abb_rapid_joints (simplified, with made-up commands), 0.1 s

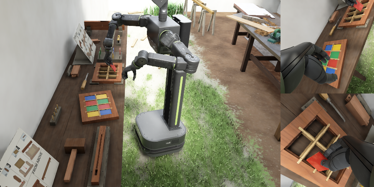R joints 88 44 -111 110 74 -75 86, 430 -167 113, -52 7 -85, 81 -29 -52, 0, tips 13 33 104, 18 46 105, 3 45 105, -10 44 102, -24 43 92. L joints 129 100 -124 120 -77 64 154, 398 358 267, 0 0 -100, -70 72 0, 39, tips 13 -14 105, 17 -65 106, 3 -65 105, -11 -66 102, -23 -68 92. Torso joints 739. Base. Camera 747 1710 1076, -25 -79 -55, -96 28 2
T_ROB_R: MoveAbsJ [87.8,44.4,-110.6,110.2,73.9,-74.6,85.9], v10, fine, tool0;
T_ROB_R: g_MoveTo 0.1;
T_ROB_R: Set_thumb [13.2,32.9,104.1];
T_ROB_R: Set_index [18.2,45.8,104.9];
T_ROB_R: Set_middle [3.3,45.4,104.8];
T_ROB_R: Set_ring [-10.3,43.7,102.2];
T_ROB_R: Set_little [-23.6,42.9,91.9];
T_ROB_L: MoveAbsJ [129.0,100.0,-123.5,120.3,-77.2,63.6,153.5], v10, fine, tool0;
T_ROB_L: g_MoveTo 39.2;
T_ROB_L: Set_thumb [12.9,-13.6,104.8];
T_ROB_L: Set_index [17.4,-65.5,105.7];
T_ROB_L: Set_middle [3.4,-65.4,105.5];
T_ROB_L: Set_ring [-10.5,-65.8,102.0];
T_ROB_L: Set_little [-22.7,-67.8,92.1];
Set_torso [739.4];
Set_base [0.0,0.0,0.0];

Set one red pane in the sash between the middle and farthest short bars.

T_ROB_R: MoveAbsJ [89.3,42.0,-114.8,108.0,74.9,-70.9,86.7], v200, fine, tool0;
T_ROB_R: g_MoveTo 0.0;
T_ROB_R: Set_thumb [13.7,41.8,100.9];
T_ROB_R: Set_index [17.4,40.8,103.3];
T_ROB_R: Set_middle [3.4,43.9,104.1];
T_ROB_R: Set_ring [-10.1,42.4,101.6];
T_ROB_L: MoveAbsJ [129.7,100.1,-123.8,120.4,-77.1,64.0,153.7], v30, fine, tool0;
T_ROB_L: g_MoveTo 39.4;
T_ROB_L: Set_thumb [13.0,-13.5,104.8];
T_ROB_L: Set_middle [3.5,-65.2,105.4];
T_ROB_L: Set_ring [-10.5,-65.7,102.0];
T_ROB_L: Set_little [-22.6,-68.0,92.1];
Set_torso [737.2];
